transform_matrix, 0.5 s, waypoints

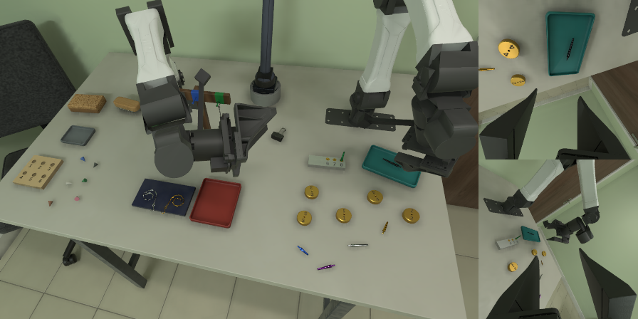R 358 73 261, -38 91 -17, 27 28 92, 70. L 268 395 107, -6 41 -91, -86 44 26, 70. Camera 752 154 671, -57 -21 -80, -24 97 -8
right matrix: -0.886 0.268 -0.379 0.358 -0.303 0.285 0.910 0.073 0.352 0.920 -0.171 0.261; gripper: 0.070
left matrix: -0.506 -0.860 -0.060 0.268 -0.797 0.440 0.413 0.395 -0.329 0.257 -0.909 0.107; gripper: 0.070

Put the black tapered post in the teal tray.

done
